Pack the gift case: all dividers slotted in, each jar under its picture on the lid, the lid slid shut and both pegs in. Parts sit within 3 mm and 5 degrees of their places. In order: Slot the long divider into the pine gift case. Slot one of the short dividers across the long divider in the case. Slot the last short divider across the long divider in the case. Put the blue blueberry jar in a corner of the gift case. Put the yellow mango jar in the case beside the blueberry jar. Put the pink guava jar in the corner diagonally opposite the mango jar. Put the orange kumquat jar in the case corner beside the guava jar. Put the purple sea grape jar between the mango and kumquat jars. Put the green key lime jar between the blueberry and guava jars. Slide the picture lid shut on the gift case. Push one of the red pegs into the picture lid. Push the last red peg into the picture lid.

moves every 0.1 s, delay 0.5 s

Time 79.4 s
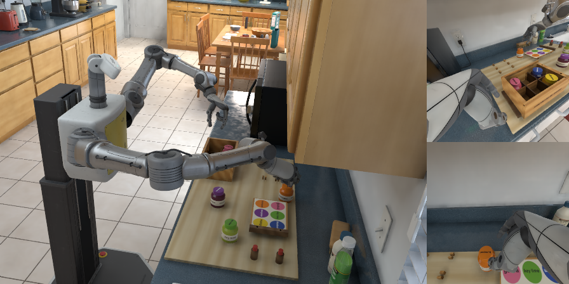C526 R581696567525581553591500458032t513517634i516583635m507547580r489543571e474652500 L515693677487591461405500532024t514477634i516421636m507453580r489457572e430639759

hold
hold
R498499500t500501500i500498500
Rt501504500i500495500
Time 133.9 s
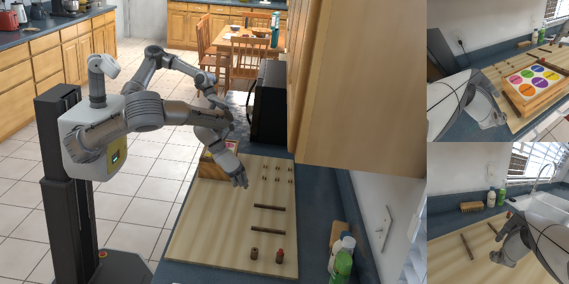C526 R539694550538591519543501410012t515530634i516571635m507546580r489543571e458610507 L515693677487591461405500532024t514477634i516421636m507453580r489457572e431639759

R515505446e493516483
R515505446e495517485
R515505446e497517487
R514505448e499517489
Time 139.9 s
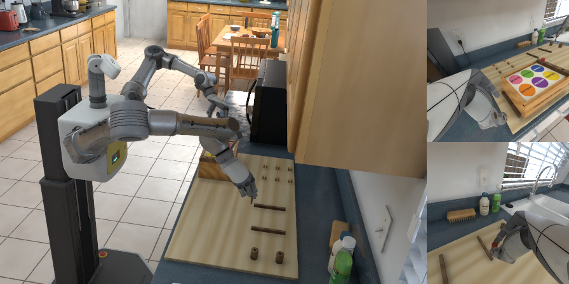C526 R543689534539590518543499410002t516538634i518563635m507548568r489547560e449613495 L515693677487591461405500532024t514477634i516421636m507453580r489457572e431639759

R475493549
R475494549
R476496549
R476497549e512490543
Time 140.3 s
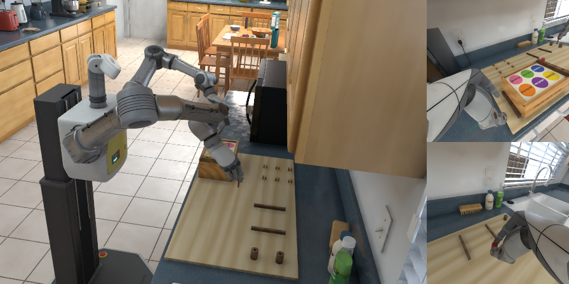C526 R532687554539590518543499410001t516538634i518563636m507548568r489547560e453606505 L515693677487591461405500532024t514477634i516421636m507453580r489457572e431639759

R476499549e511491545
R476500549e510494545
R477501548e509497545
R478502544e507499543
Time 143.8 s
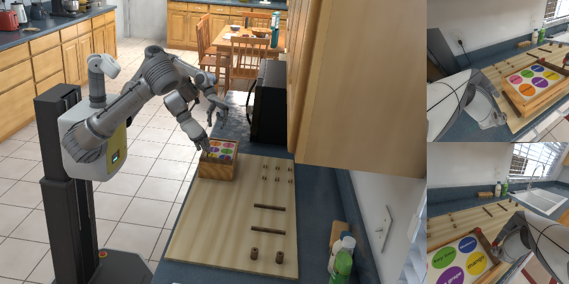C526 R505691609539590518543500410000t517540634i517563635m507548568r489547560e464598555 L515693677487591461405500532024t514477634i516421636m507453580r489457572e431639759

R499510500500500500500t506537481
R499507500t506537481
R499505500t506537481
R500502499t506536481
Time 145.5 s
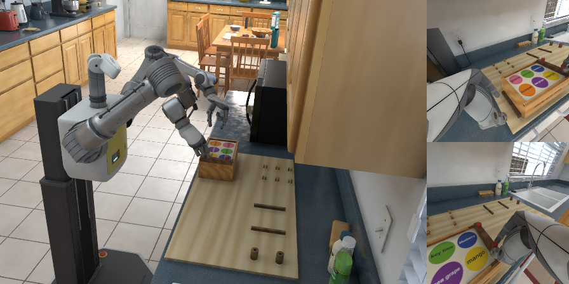C526 R505697609541589519543499410004t516537634i517566635m507548568r489547560e467601558 L515693677487591461405500532024t514477634i516421636m507453580r489457572e431639759

Ri500499500m500500502
Rm500500502
R497497498m499500502 L498498500t500502500i500499500
R492486496m499500502e491490495 L492492504t499505500i500495500
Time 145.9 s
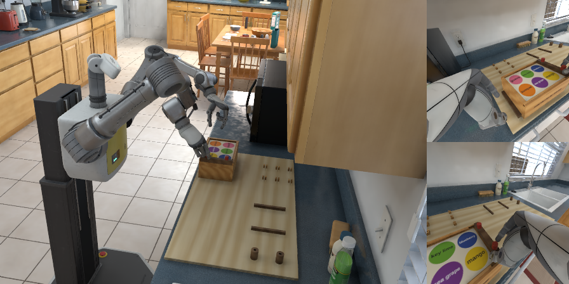C526 R505697609541589519543499410013t515530634i516572636m507547575r489544568e467601558 L515693677487591461405500532024t514477634i516421636m507453580r489457572e431639759

R485474492t500499500i500501500m500501502 L486485509t499508500i500492500
R480471485t499496500i500504500 L482480512t498510500i500490500e476492501
R478475478t499492500i500507500 L482480512t498510500i500490500e479501503
R479479473t499490500i500510500 L485482511e482508505
R477480467t499490500i500511500 L488487509e486509504
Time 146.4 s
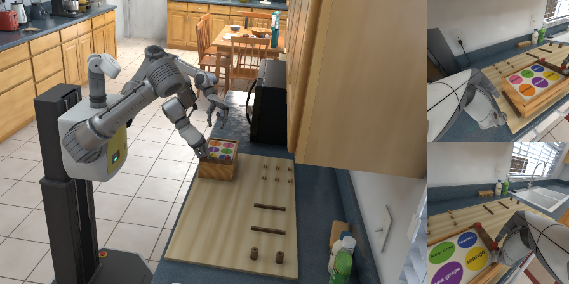C526 R504697609541589519543499410012t515530635i516571636m507546578r489544571e467601558 L515693677487591461405500532025t514478634i516421636m507453580r489457572e431639759

R473479462t499490500i500511500 L491490506e490507503
R471478460t498489499i500510500 L494493503
R473480463i500508500 L496496500
R480486472
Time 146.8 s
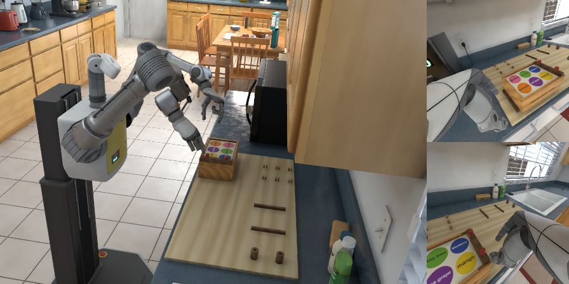C526 R497686603542589519543499410019t515526635i516575636m507547580r489544571e459593550 L508686681487591461405501532041t512489634i516409636m507453580r489457572e421636759

R488491483
R495495492t500499500
hold
hold
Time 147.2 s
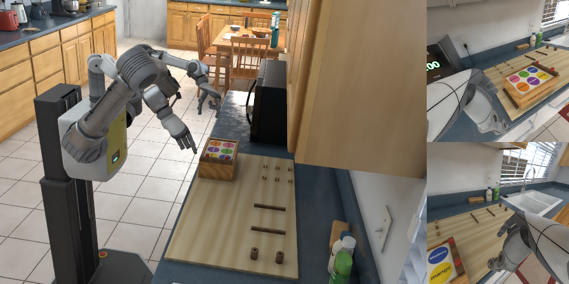C526 R487678588542589519544499410039t512513634i516589636m507547580r489544571e448588532 L505682685487591461405500532046t512492634i516406636m507453580r489457572e415639760

hold
hold
hold
hold
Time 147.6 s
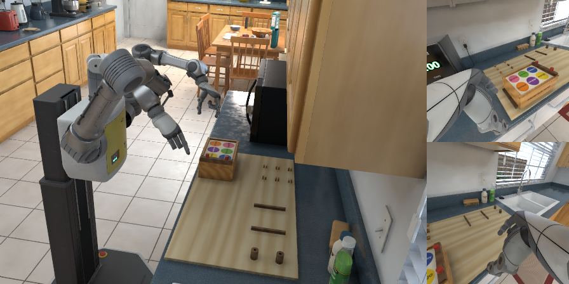C526 R482673580542589519543499410046t512509634i516594636m507547580r489544571e441587522 L505682685487591461405500532046t512492634i516406636m507453580r489457572e415639760

hold
hold
hold
hold
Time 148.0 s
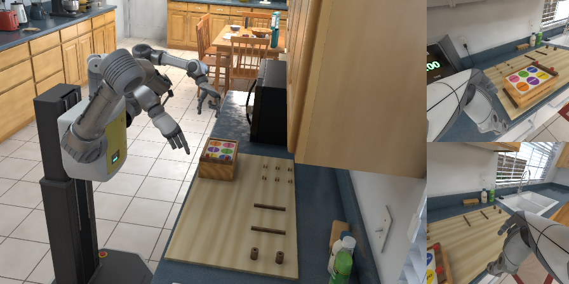C526 R482673580541589519543499410046t512508634i516594636m507547580r489544571e441587522 L505682685487591461405500532046t512492634i516406636m507453580r489457572e415639760

hold
hold
hold
hold
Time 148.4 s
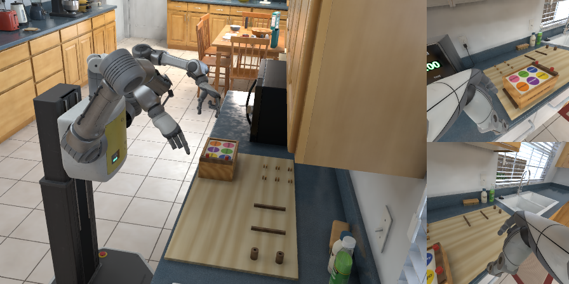C526 R482673580541589519543499410046t512508634i516594636m507547580r489544571e441587522 L505682685487591461405500532046t512492634i516406636m507453580r489457572e415639760

hold
hold
hold
hold
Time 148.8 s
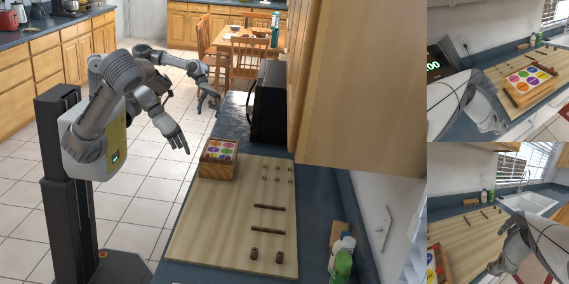C526 R482673580541589519543499410046t512508634i516594636m507547580r489544571e441587522 L505682685487591461405500532046t512492634i516406636m507453580r489457572e415639760

done
